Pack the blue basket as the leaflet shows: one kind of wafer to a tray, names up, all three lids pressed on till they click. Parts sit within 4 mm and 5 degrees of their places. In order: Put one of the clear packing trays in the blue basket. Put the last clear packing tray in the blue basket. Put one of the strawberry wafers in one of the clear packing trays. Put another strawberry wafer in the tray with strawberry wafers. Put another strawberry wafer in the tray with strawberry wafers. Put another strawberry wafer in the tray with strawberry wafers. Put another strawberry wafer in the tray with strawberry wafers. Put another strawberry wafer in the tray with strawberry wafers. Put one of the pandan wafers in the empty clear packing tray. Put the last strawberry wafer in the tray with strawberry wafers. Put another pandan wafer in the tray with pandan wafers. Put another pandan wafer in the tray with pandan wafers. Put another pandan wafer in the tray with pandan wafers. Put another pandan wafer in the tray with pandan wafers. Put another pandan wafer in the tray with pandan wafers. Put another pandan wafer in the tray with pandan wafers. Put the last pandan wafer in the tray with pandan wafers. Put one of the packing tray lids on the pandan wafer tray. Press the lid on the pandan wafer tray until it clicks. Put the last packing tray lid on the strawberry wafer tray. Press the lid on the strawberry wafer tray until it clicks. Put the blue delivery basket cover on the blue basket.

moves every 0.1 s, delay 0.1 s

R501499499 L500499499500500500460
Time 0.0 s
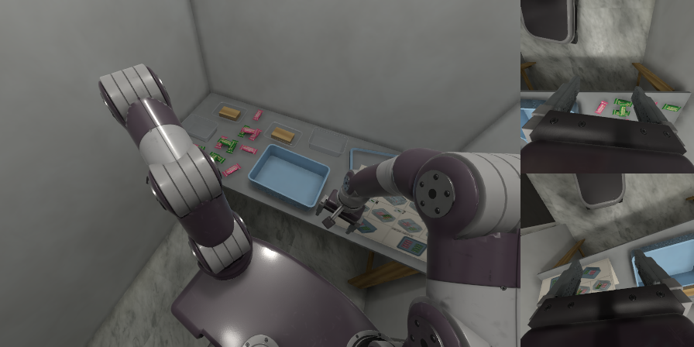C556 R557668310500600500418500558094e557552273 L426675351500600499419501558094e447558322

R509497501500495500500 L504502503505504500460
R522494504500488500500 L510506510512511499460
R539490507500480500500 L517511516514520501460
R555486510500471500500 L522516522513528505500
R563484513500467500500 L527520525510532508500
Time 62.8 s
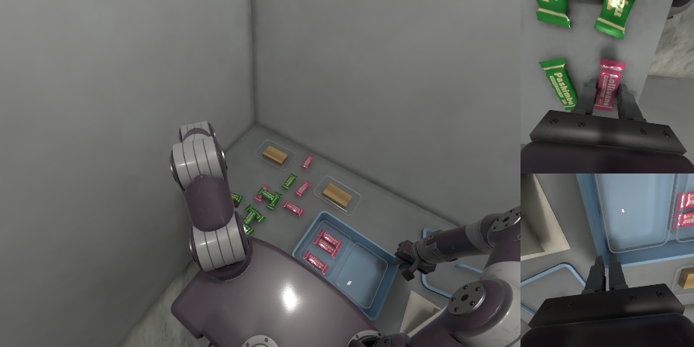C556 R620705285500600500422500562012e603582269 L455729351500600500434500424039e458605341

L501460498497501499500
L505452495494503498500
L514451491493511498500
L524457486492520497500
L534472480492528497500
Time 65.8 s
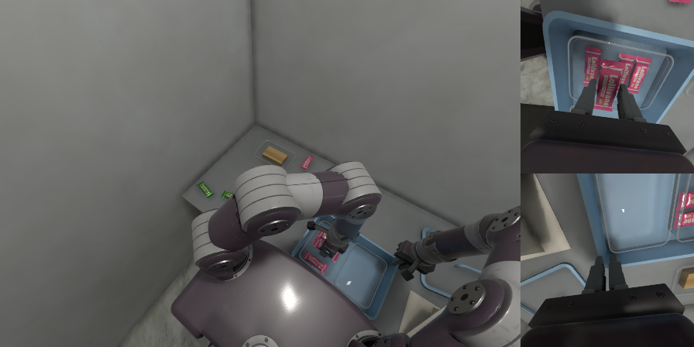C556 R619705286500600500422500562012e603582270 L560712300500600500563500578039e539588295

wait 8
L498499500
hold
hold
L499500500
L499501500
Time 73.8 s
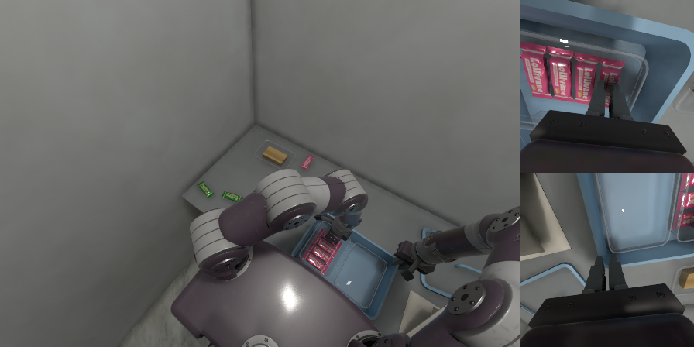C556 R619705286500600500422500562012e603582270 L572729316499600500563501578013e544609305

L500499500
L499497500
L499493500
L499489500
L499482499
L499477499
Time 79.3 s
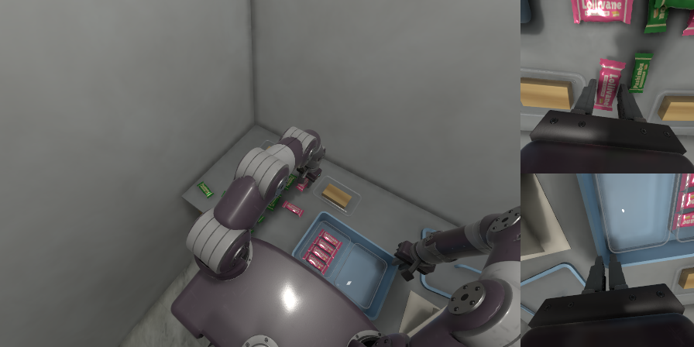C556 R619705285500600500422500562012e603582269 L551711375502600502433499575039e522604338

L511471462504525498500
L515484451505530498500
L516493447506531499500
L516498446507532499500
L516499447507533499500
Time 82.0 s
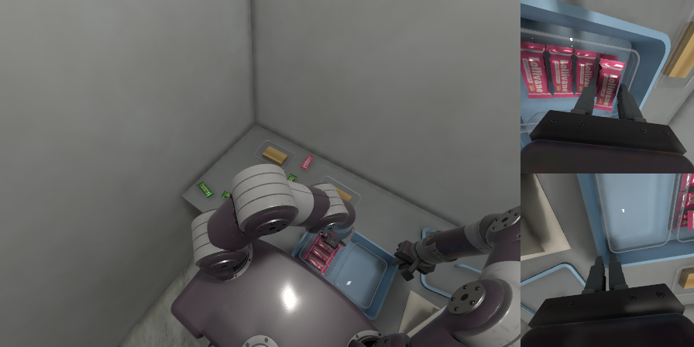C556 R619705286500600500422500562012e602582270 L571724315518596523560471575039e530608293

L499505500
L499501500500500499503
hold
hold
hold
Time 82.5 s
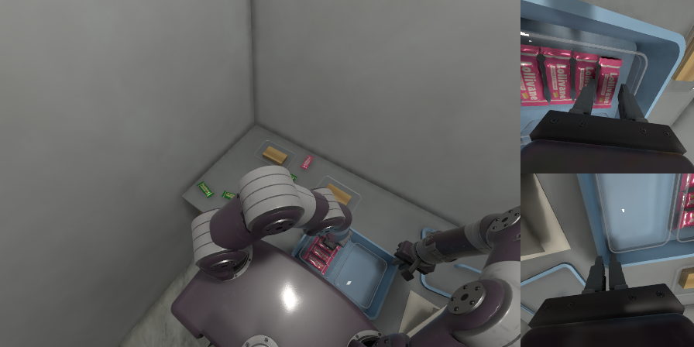C556 R619705286500600500422500562012e603582270 L572726316519596523560470575042e530610293

L500499500500500500496
L500499501
L500499501
hold
hold
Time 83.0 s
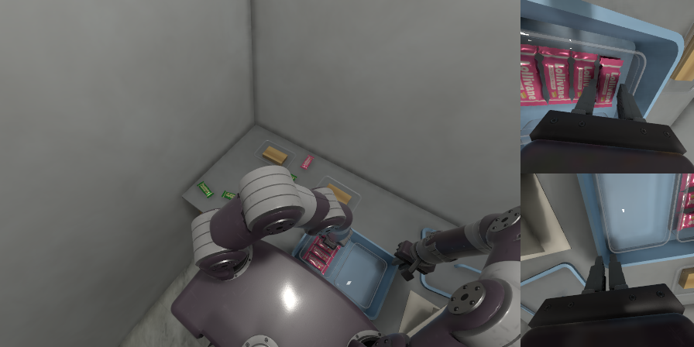C556 R619705286500600500422500562012e603582270 L572726316519596523560470575038e530610294

L496486497
L493471494499500501500
L487461493495499506500
L481456496491499512518
Re499500500 L470464514488498514500e515453530
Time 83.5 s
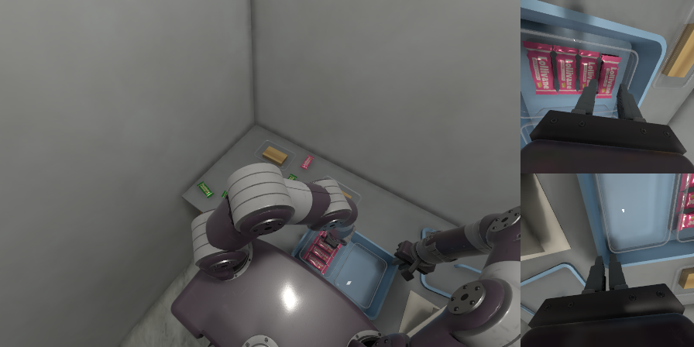C556 R619705286500600500422500562012e603582270 L569713314513597518561478576041e535590296

L460479535488496513500
L458491548490496507500
L458497553493496501500
L458501555496496499500
L460505554499497500500
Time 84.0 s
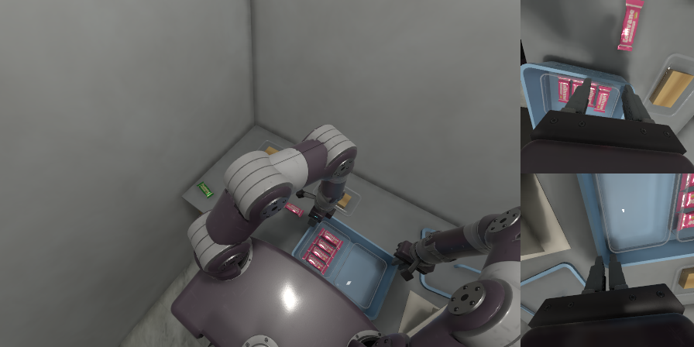C556 R619705285500600500422500562012e603582269 L546706338500600500557500582056e526584321

L468517543500497500500
L478530530
L488535516
L495531506
L498518501
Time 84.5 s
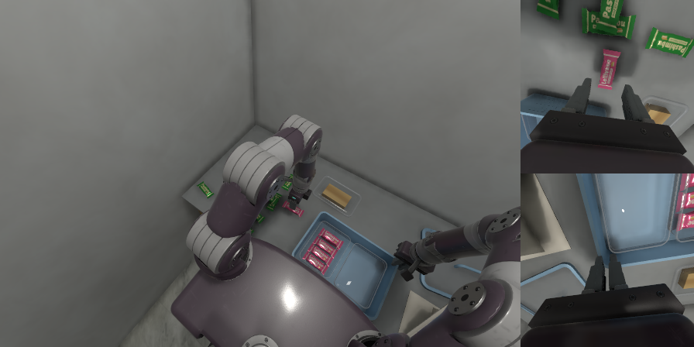C556 R619705285500600500422500562012e603582269 L537719352500600499555501584056e521598333

L498506499501499500500
hold
hold
hold
L499510500
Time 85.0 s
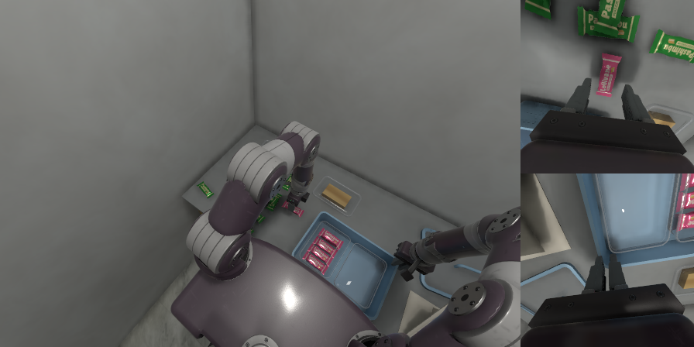C556 R619705285500600500422500562012e603582269 L536722352500600500554500584056e521599333

L498520499
L498521499
L498517500
L499513500
L499510499
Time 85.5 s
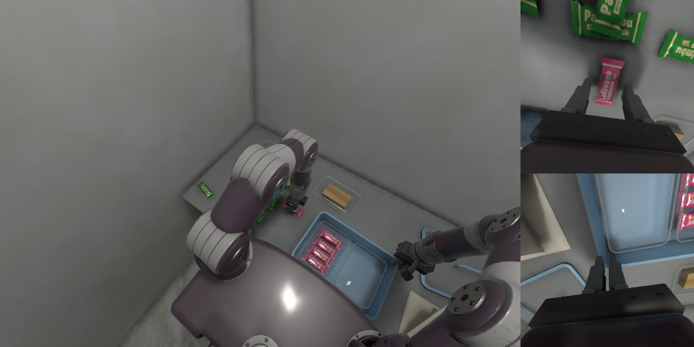C556 R619705285500600500422500562012e603582269 L536732352500600500554500584056e521609334

L499505499
hold
hold
L500499499500499500481
hold
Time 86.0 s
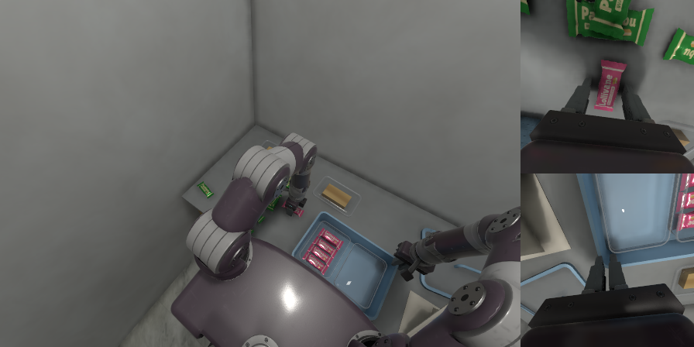C556 R619705285500600500422500562012e603582269 L536734352500600500553500585056e522610334

hold
hold
hold
hold
hold
hold
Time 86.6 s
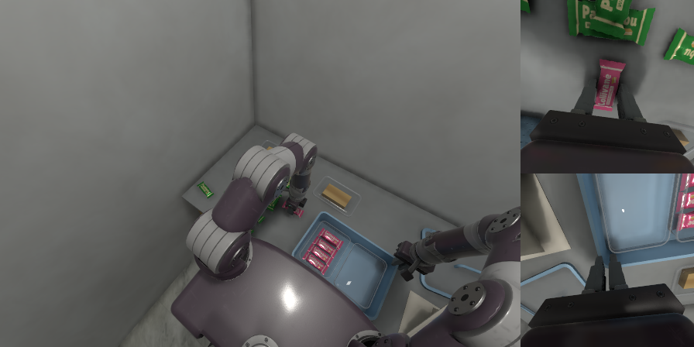C556 R619705285500600500422500562012e603582269 L536734352500600500553500585039e522610334

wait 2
L499486500
L499470500
L499456499500499500500
L500449496500496501500
L503451489499486501500
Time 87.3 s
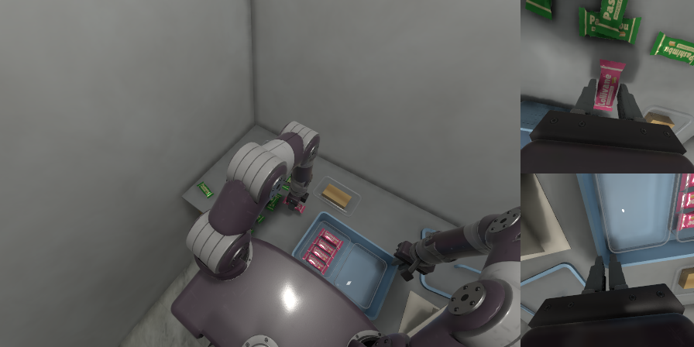C556 R619705285500600500422500562012e603582269 L536714351500600500548500588039e520594332

L505460482497475502500
L507476477497466503500
L508491474497462503500
L508498473497460504500
L508499473498460504500
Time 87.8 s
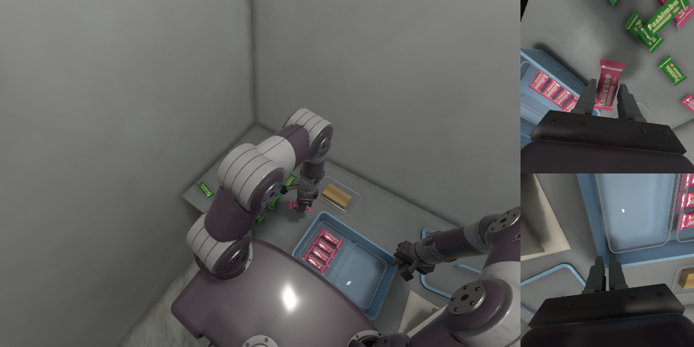C556 R619705286500600500422500562012e603582269 L540706339496600495491504599039e524583324

L508499473498461505500
L508499473498461505500
L508500473499461505500
L508500473500460506500
L508499473500461506500
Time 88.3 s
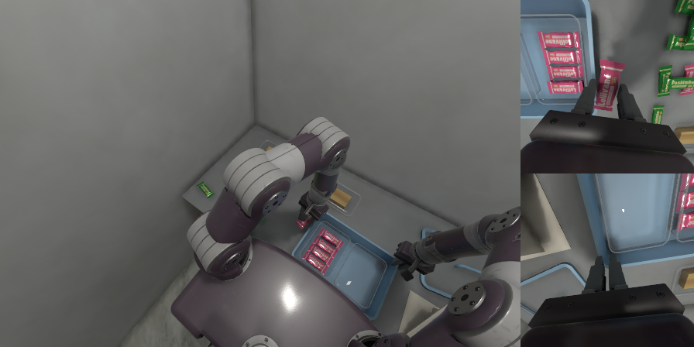C556 R619705286500600500422500562012e603582269 L545706323490599489420499560039e530583317

L508499473500461506500
L507499474500461507500
L507499474501461508500
L508499473502461508500
L508499473502462508500
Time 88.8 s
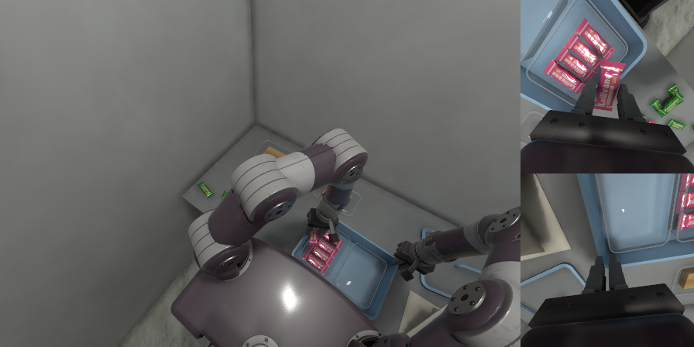C556 R619705286500600500422500562012e602582269 L550705309486598484402484490039e536584309

L508499474502462508500
L507500474502462509500
L507500475502462509500
L507503476503465509500
L505513483502476506500
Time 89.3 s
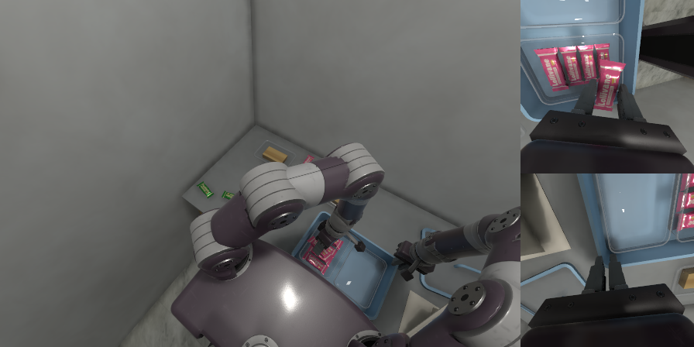C556 R619705286500600500422500562012e602582270 L554706296482596478431472433039e542585301

L502521491501487503500
L500515498500495501500
L499505500
hold
hold
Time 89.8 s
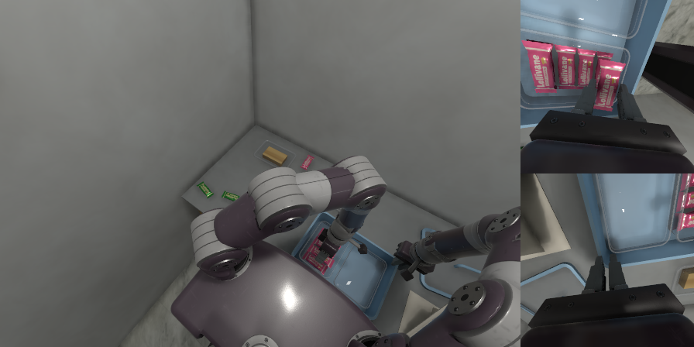C556 R619705286500600500422500562012e602582269 L555712294481595477440470425039e544591301

hold
hold
hold
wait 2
L499509499
L499520499
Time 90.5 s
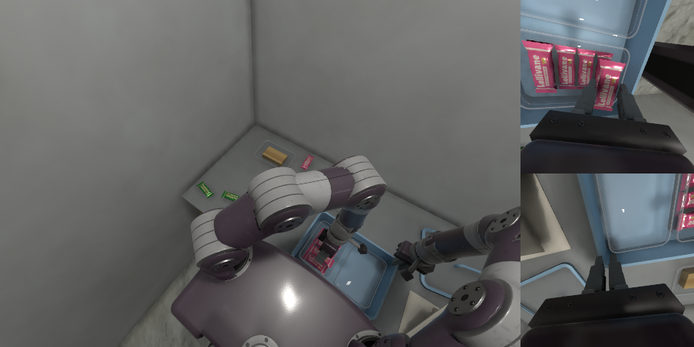C556 R619705286500600500422500562012e603582270 L555714294482596477440470425039e545593301

L498526499
L498527498
L498520498
L498512499
L499505500
